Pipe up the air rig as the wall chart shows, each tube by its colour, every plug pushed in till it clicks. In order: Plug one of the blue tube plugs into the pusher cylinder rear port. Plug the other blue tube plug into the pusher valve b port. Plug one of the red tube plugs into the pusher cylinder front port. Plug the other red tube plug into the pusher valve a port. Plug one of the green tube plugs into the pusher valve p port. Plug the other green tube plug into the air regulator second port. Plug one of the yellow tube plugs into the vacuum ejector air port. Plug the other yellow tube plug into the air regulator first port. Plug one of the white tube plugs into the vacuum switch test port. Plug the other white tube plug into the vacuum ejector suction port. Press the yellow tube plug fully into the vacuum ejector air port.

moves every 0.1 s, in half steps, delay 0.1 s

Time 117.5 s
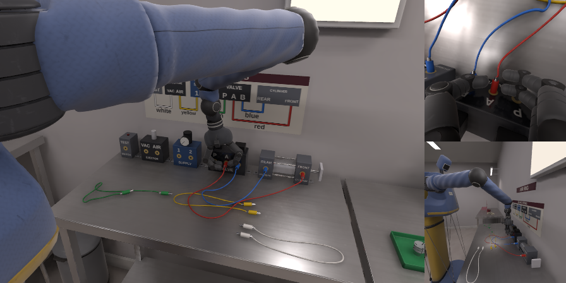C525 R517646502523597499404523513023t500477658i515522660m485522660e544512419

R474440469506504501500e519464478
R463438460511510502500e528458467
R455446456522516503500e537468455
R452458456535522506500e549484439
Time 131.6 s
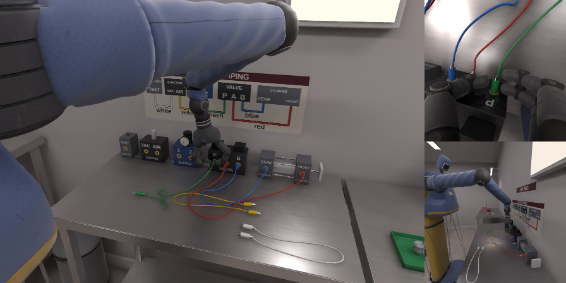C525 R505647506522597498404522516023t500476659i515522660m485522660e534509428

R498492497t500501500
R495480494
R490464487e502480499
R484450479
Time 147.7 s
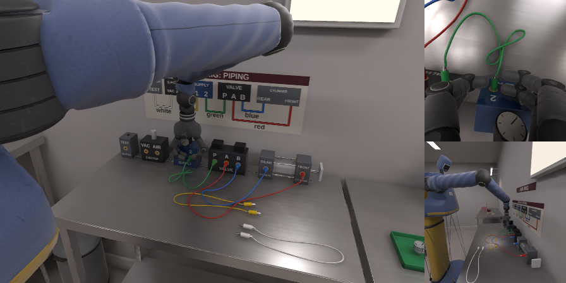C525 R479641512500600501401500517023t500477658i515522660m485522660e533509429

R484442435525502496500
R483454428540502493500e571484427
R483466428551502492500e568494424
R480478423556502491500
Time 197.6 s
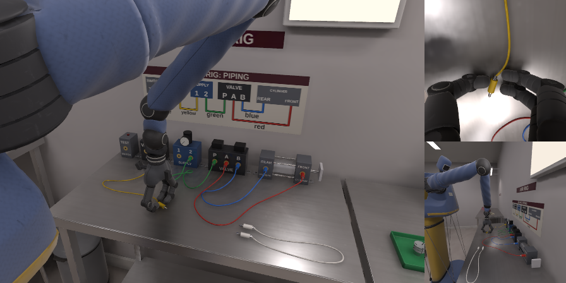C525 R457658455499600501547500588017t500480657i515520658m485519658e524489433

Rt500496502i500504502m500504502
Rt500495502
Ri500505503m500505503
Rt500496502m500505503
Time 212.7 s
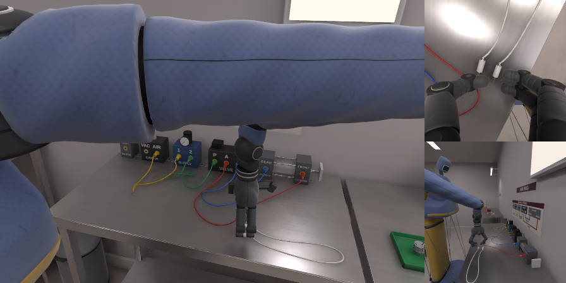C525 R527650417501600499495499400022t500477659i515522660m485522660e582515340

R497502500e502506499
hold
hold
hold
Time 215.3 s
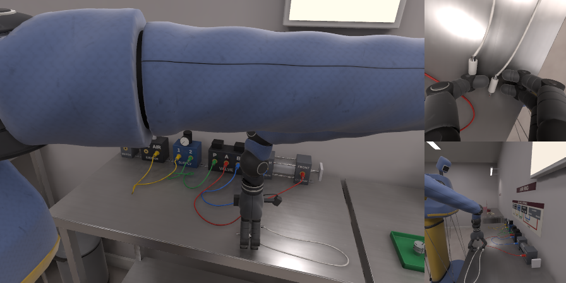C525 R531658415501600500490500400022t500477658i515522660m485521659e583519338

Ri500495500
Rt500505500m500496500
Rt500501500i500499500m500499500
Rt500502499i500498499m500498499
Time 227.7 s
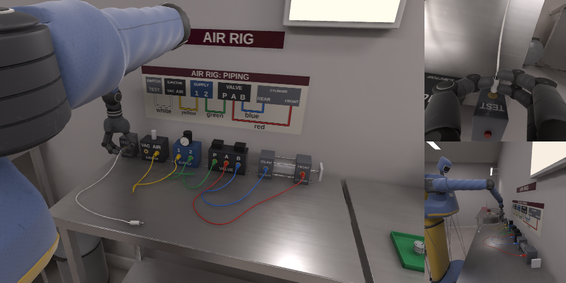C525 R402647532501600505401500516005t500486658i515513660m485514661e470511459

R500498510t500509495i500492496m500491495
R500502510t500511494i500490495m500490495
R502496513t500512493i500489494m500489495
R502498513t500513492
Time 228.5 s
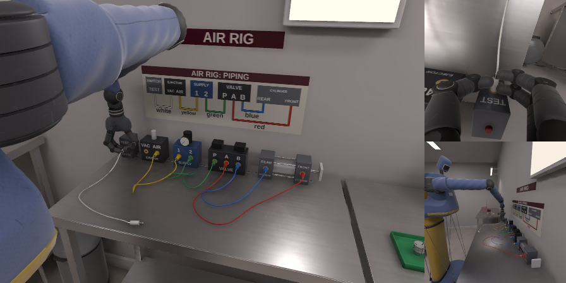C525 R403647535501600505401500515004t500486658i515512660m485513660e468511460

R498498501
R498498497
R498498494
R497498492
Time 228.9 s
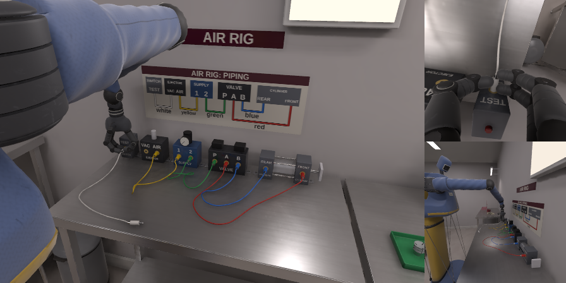C525 R403647535501600505401500516004t500486658i515512660m485513660e468511459

hold
hold
Rt500512493i500491495m500490495
Rt500504496i500498497m500498497
Rt500494501i500507500m500506500
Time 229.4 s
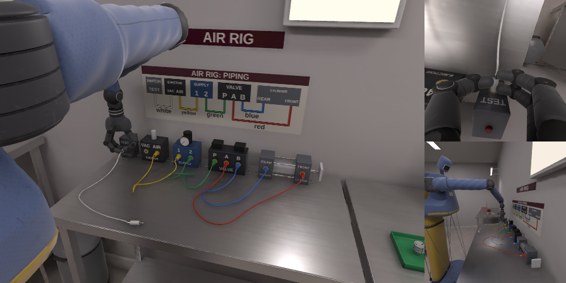C525 R403647535501600505401500516004t500486658i515512660m485513660e469511459

Rt500491501i500510500m500509500
Rt500490502i500510501m500509502
Rt500494500i500506500m500506501
Rt500498499i500502500m500502500
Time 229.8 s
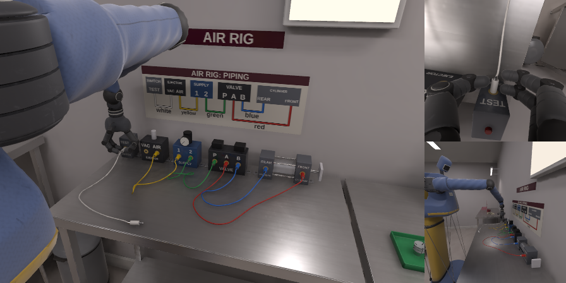C525 R403647534501600505401500515022t500477659i515522660m485521660e469511459

hold
R498492497t500501500i500499500
R497480492
R499464486
R501452474
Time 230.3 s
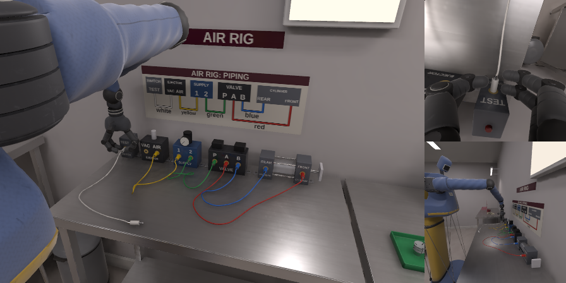C525 R403645534501600505401500516023t500477658i515522660m485522660e469510459

R506442461503502500500
R512438446510508503500
R517444435522512506500e596460468
R519454431536514511500
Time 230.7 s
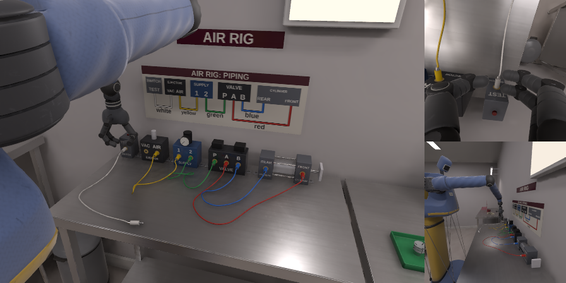C525 R405634526500600509402499518022t500477659i515522660m485522660e481502456

R520464430542516513500
R520470430546516515500
R517476430546518518500e595512454
R519482426542520519500
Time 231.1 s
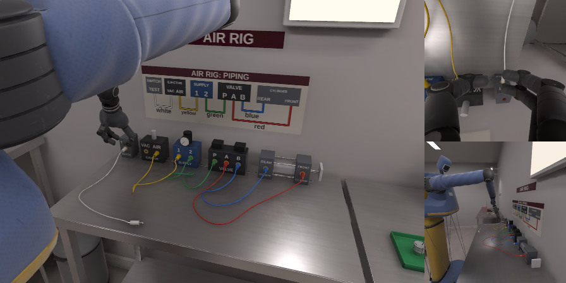C525 R409625512494592539405483527022t500477659i515522660m485522660e505497446

R523484418530522520500
R529486408514526519500e564526462
R532490406502528519500e547510470
R531496407496528518500e538504474
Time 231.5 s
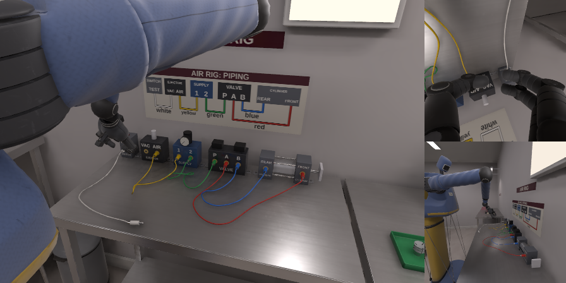C525 R415621494491580560415462537022t500477659i515522660m485522660e520501438

R529502406493530518500e532504476
R532508406490532517500e529510478
R532514406490532517500e524510482
R531518407492532516500
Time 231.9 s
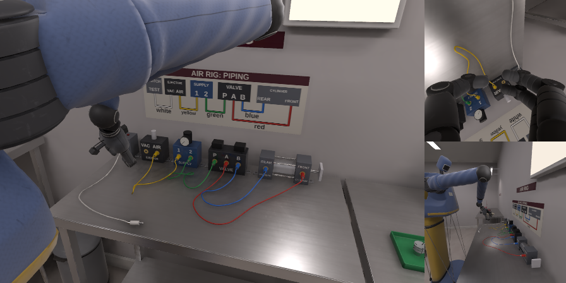C525 R423621474492580559432452556022t500477659i515522660m485522660e527502433

R530522410488532514500
R531528412484530512500
R527532420476528511500e516504488
R523534428463526508500e514494489
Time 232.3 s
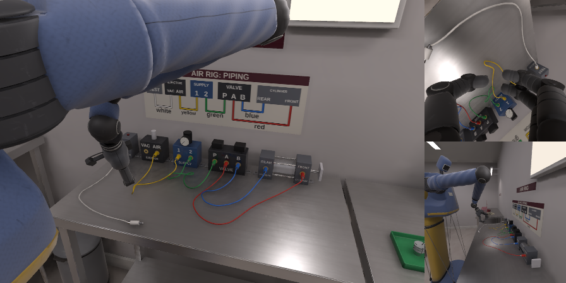C525 R430625454494584554453450573022t500477659i515522660m485522660e530504431

R520536440454522502500
R518540447450520500500
R517544452450518500500
R516548458456516501500
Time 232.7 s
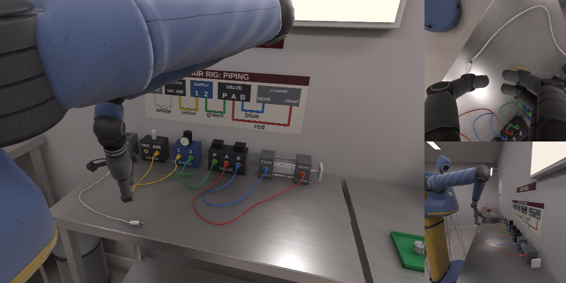C525 R435634439498596528469473591022t500477659i515522660m485522660e532504429

R512548466466514501500
R507550472476512501500e508534494
R504544482486508501500
R500534490494504499500
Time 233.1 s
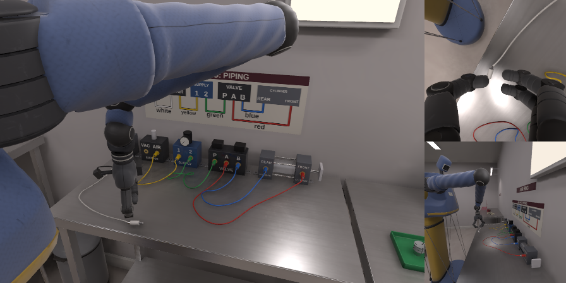C525 R438645431498600503480497598022t500477659i515522660m485522660e534510428

R499522496
R496516495
R498508497
hold
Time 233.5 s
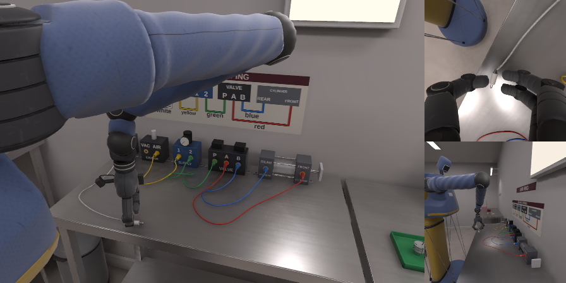C525 R439651430499600500482499598022t500477659i515522660m485522660e534515428

hold
R497498500
hold
hold
R496510501
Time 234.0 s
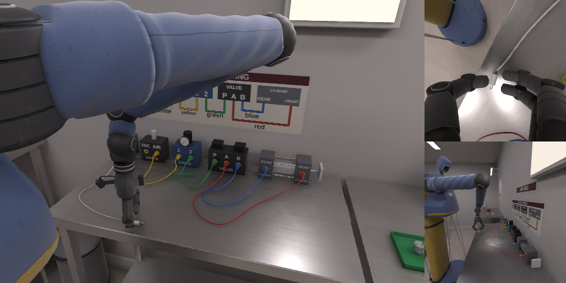C525 R439652430499600500482499598022t500477659i515522660m485522660e534516428

R496524501
R496526501
R497518500500500500500
R496512498
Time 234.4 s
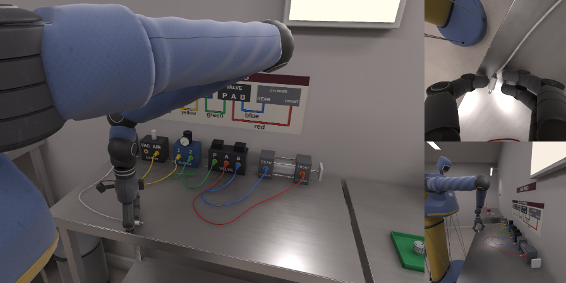C525 R438656430499600500482500598022t500477659i515522660m485522660e533519429

R496510498
hold
R499502498
Rm500500501
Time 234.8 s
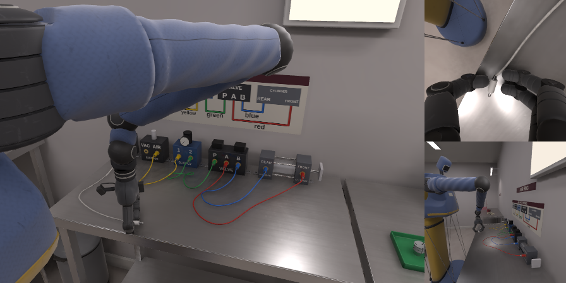C525 R438658430499600500482500598022t500477658i515521660m485522659e533521429

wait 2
Rt500504501i500496501m500496501
hold
Rt500504500i500496500m500496500
Rt500500499i500499500m500499500
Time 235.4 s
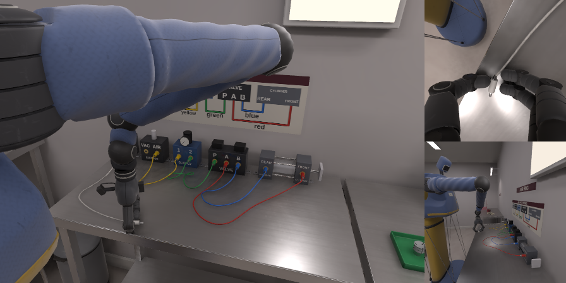C525 R438658430499600500482499598016t500480658i515518660m485519660e533521429

Rt500502499i500498499m500498499
Rt500503498i500497498m500497499
Rt500504499i500497499
Ri500497499
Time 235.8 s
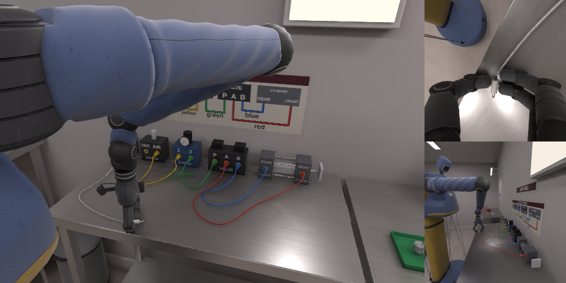C525 R438658430499600500482499598011t500483657i515516659m485516658e533522429

Rm500498500
Rt500502500
Ri500497500
Rt500504498i500496499m500496499
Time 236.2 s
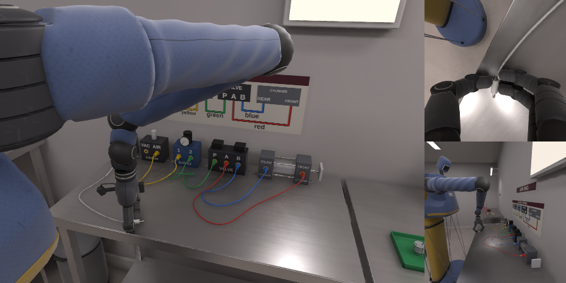C525 R438658430499600500482499598009t500484657i515515659m485516658e533522429

Rt500505498i500495499
Rm500495499
Rt500505498
R498498497i500496499
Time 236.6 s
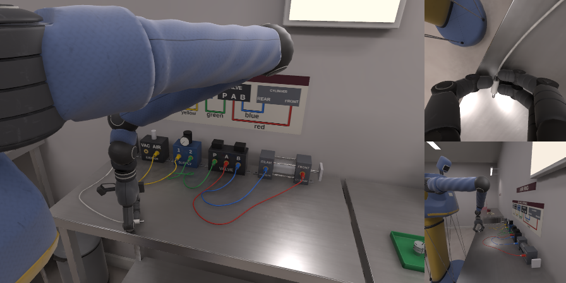C525 R438658430499600500482499598007t500485657i515514659m485515659e533522429

R498496497t500505498m500495499
R498492497i500495498
R497486500t500505498m500494498
R497482500t500506498
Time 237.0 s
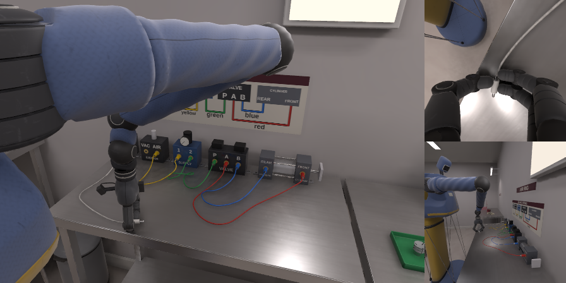C525 R438658430499600500482500598006t500485657i515513659m485515660e534521429

R499480498i500495498
R498484497e505486496
R496490498m500494497
Ri500494497
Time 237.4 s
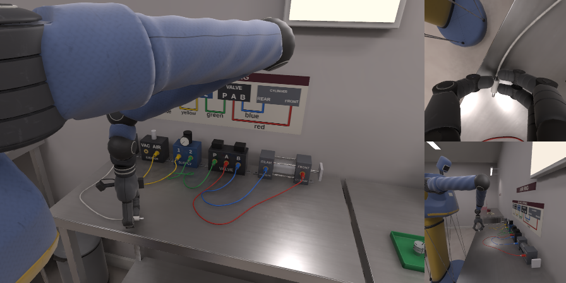C525 R438654430499600500482500598006t500486658i515513660m485515660e534518429

hold
R499498498
R499492498t500508496i500493497m500492497
R497480500i500493496m500492496
R497464502500498500500
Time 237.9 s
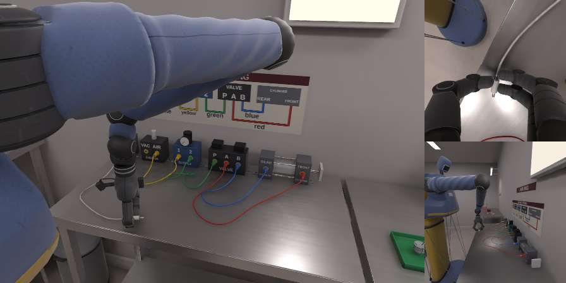C525 R438654430499600500482500598005t500486658i515513660m485515660e534518429

R498448507t500508495i500492496m500492496
R496436515508492497500e500448497
R494430525519486496500e499442498
R491434532532482496500e498450497
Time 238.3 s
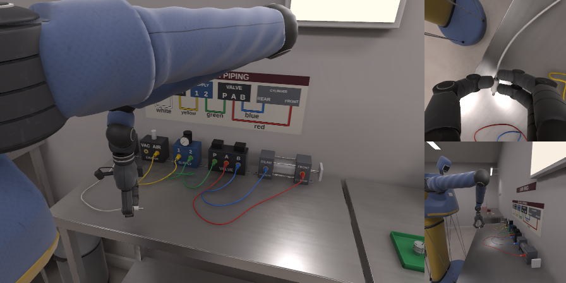C525 R438643432499600503479497598004t500486658i515512660m485514660e534509428

R492440539542480496500
R489448543546478495500
R488452551548476494500
R486460558544472492500
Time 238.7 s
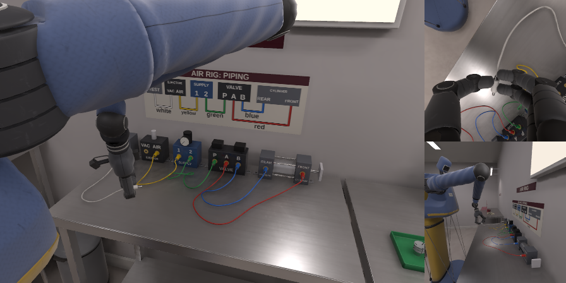C525 R437630441499595531464471589004t500486658i515512660m485514660e532500429

R486466568537470490500e514506489
R485472576528470487500e519508486
R483476585517468482500e519508486
R481486592512466479500e514508489
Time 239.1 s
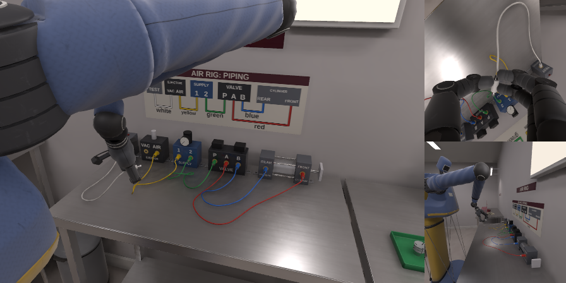C525 R434622457497584554444453568004t500486658i515512660m485514660e532500429

R481494594509466478500
R481506592506466478500
R480516590503466478500e498520504
R481522584492468476500
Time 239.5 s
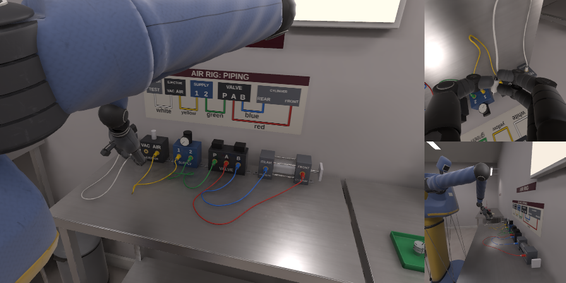C525 R431621477496581558422461549004t500486658i515512660m485514660e532501429

R482528576476474475500
R482532566465478473500
R483536558457482472500
R485536554452486473500e388490564
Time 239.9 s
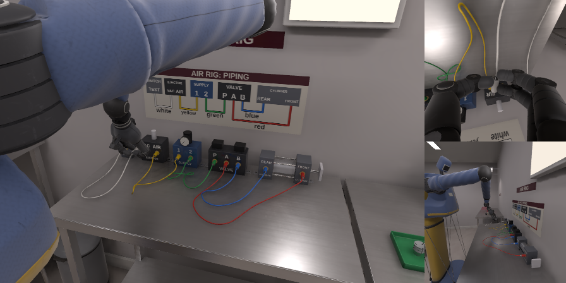C525 R427628494501590544408484534004t500486658i515512660m485514660e520500438

R487538550449488475500
R490540547453488477500
R492542546460488480500
R492538546471490484500
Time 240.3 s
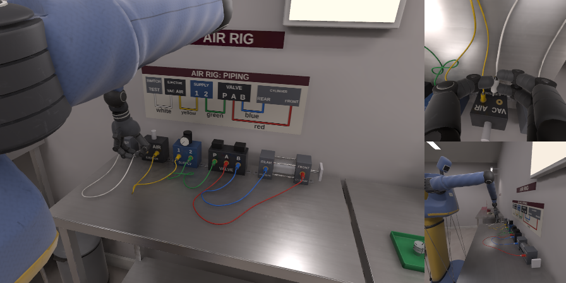C525 R425637505515598510404512525004t500486658i515512660m485514660e495500451

R496534545483492490500
R500528540
R505518534500498497500
R504510522
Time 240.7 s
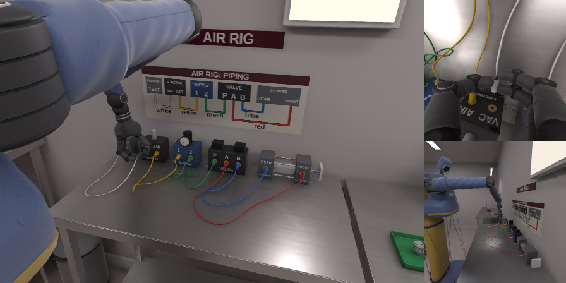C525 R425645515522598496404522516004t500486658i515512660m485514660e478507457

R501502514
R499500508
hold
R497498500
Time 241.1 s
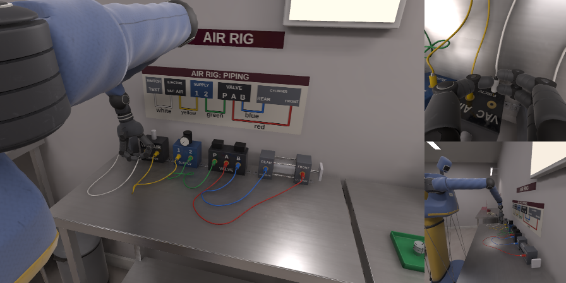C525 R426647519522597496404523516004t500486658i515512660m485514660e475509458

Re491498502
hold
hold
hold
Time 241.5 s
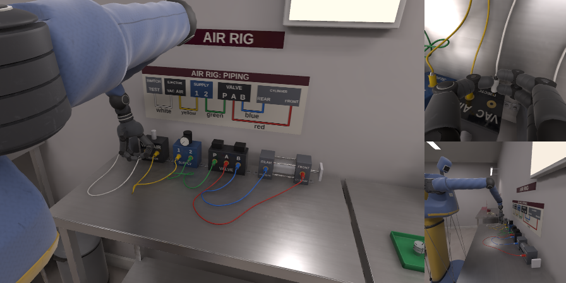C525 R426647519523597497404523516004t500486658i515512660m485514660e474508458

hold
hold
hold
R500496507509500498500t500512493i500491495m500489495
R503494518515500496500i500490495
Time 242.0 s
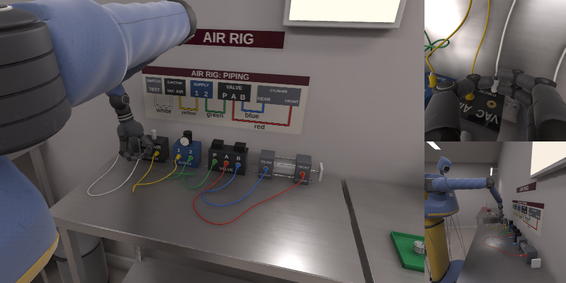C525 R426647519523597498404523516004t500486658i515512660m485514660e474508458

R503494518510500497500t500513493m500488495
R501496512t500513492m500488494
R500498510i500490495
R500498507
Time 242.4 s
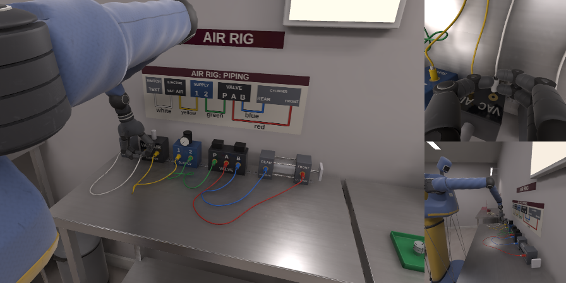C525 R427646523524597503404523517003t500486658i515511659m485514660e475507458

R500498507
R499498506
R499498506
R500498507
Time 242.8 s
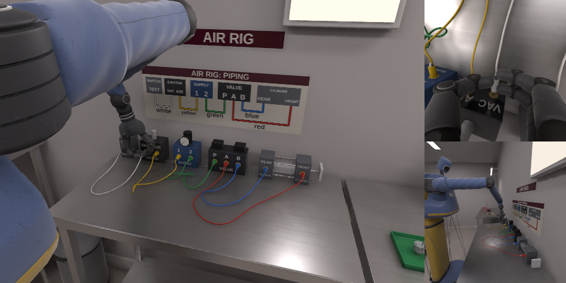C525 R428647525524597503404523517003t500486658i515511660m485514660e474508458

R500498507
hold
hold
hold
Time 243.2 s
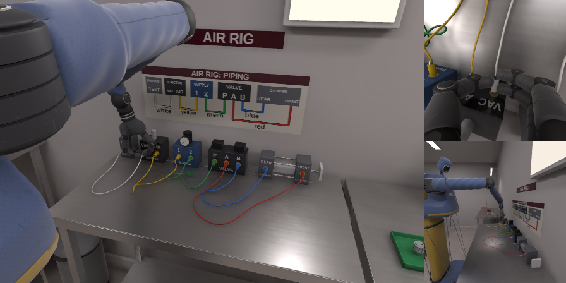C525 R428647526524597503404523517003t500486658i515511660m485514660e474508458

Rm500488494
Rt500508494i500495496m500492496
Rt500498499i500504499m500501499
Rt500491500i500510500m500507500
Rt500490500i500510500m500509500
Ri500508501m500508501
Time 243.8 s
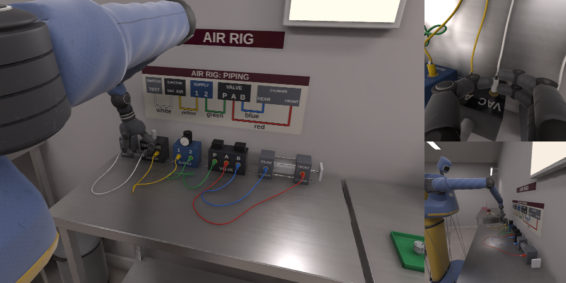C525 R428647526524597504404523517009t500484658i515515659m485515659e474508458

Rt500497500m500504500
Ri500501500m500501500
R499496498502500499500
R496500498505494494500
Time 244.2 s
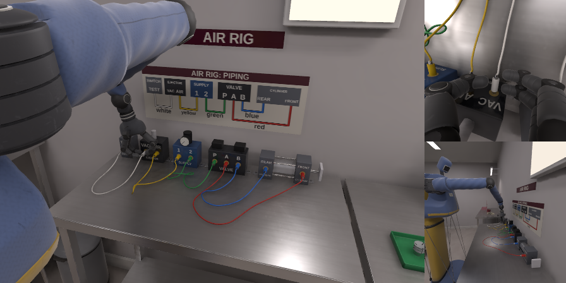C525 R428647526524597504404523517023t500476658i515522660m485522660e474508458

R495504496510488487500
R493506498512486486500
R495504496512486486500
R496502498508490491500
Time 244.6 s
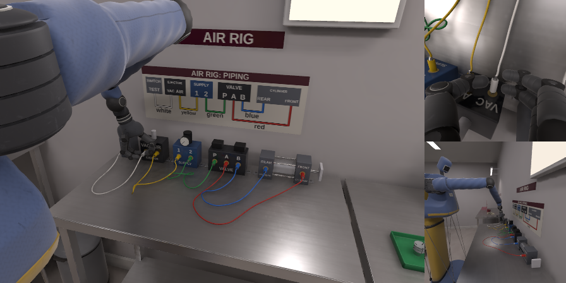C525 R428648526530595511405529512023t500476658i515522660m485522660e471507459

hold
hold
hold
Rt500505500i500495500m500495500
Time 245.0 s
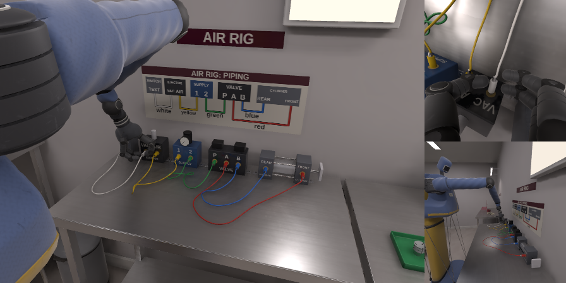C525 R428648526533593516406532509023t500476658i515522660m485522660e469507459

hold
Rt500505500m500495500
Rt500503500i500495500m500495500
Rt500503500i500495500m500495500
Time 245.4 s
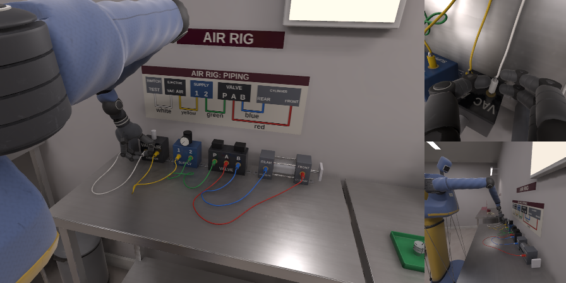C525 R428648526533593516406532509014t500481658i515518660m485518660e469507459

Rt500498500i500495500m500495500
Rt500497500i500495500m500495500
Ri500494500m500495500
Ri500494500m500495500
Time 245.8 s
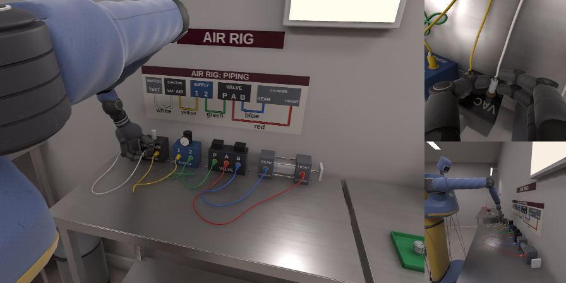C525 R428648526533593516406532509011t500480659i515514661m485512660e469507459

Ri500494499m500501500
Ri500494499m500501500
Ri500493499
hold
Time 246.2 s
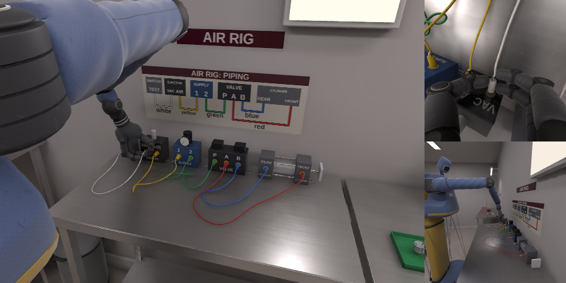C525 R427648526533593516406532509010t500478659i515509661m485511660e469507459

Rt500509497i500495497m500495498
Rt500515493i500491493m500490495
Rt500520490i500486490m500486492
R498498501
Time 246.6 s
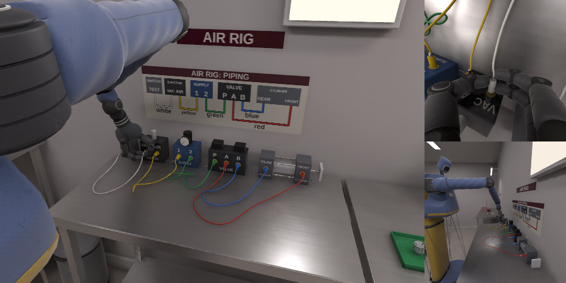C525 R428648526533593516406532509006t500480659i515507661m485510660e469507459

R499498506
R500498510
R501498514
R503498518
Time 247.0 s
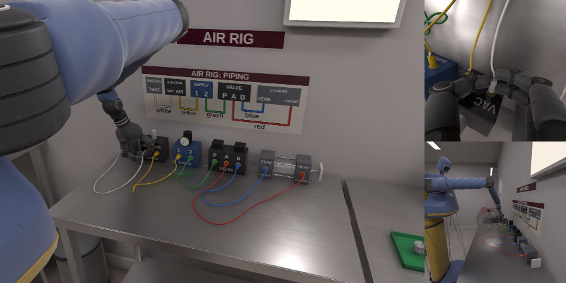C525 R428648527533593516406532509004t500481658i515507661m485509660e469507459

R504498519
R504500519
R504498519
hold
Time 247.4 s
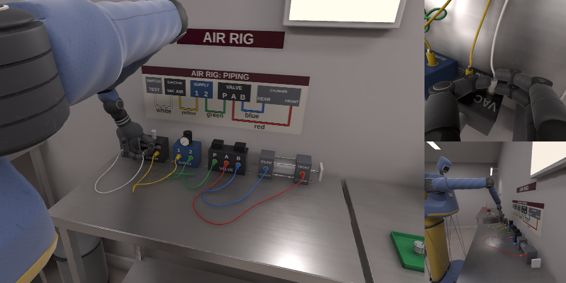C525 R428648528533593516406532509004t500482658i515508660m485509660e469508459

R504498515
R503500510
R501498504e494500502
R499498498e496496501
